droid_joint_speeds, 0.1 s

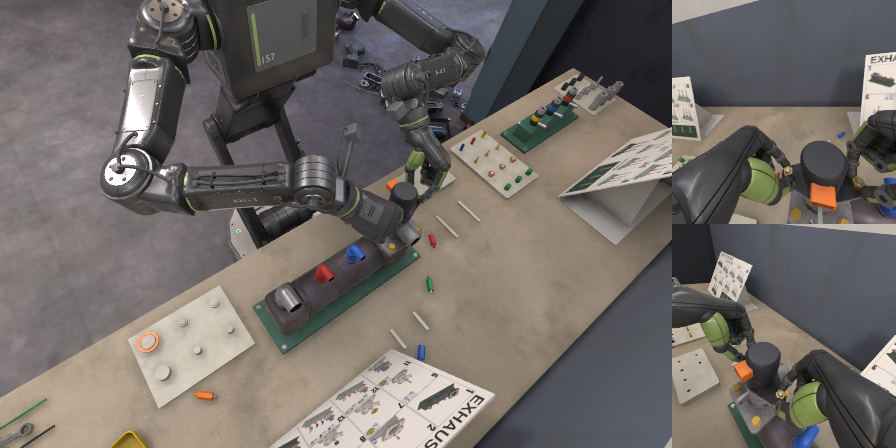R joints 73 38 -69 95 83 -58 31, 523 -43 212, -23 38 -90, 86 50 -1, 2, tips 15 35 124, 16 60 124, 6 44 69, -10 41 61, -21 39 56. L joints 68 31 -68 116 33 -95 110, 519 59 212, 22 -38 -90, -86 -50 0, 2, tips 15 -34 124, 16 -60 125, 6 -43 72, -10 -40 65, -21 -39 58. Torso joints 444. Base. Camera 769 -378 821, -40 35 -85, 58 81 6

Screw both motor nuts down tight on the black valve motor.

[-0.12, 0.13, 0.00, 0.73, -1.42, -0.07, 2.11, 1.00, 0.000, 0.000, 0.000, 0.000, 0.000, 0.000, 0.000, 0.000, 0.000, 0.000, 0.000, 0.000, 0.000, 0.000, 0.000, -0.02, 0.50, 0.11, -0.04, 0.55, 1.18, -1.19, 1.00, 0.001, -0.020, -0.007, -0.001, 0.026, -0.007, 0.001, -0.001, -0.013, 0.000, -0.005, -0.010, -0.002, -0.005, -0.009, -0.007, 0.000, 0.000, 0.00]
